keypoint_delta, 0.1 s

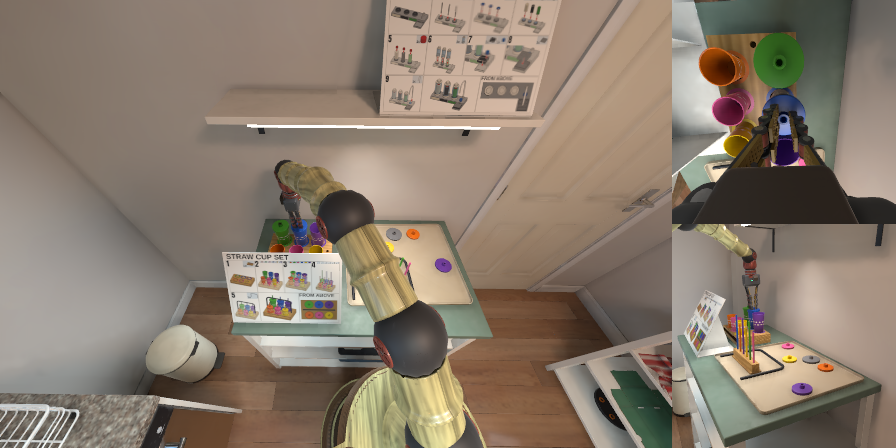R -164 730 660, 1 100 6, 5 -6 100, 16. Base. Camera 915, 0 75 67, 100 0 0

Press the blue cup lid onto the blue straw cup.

R502503509498498501497503470 B500500500
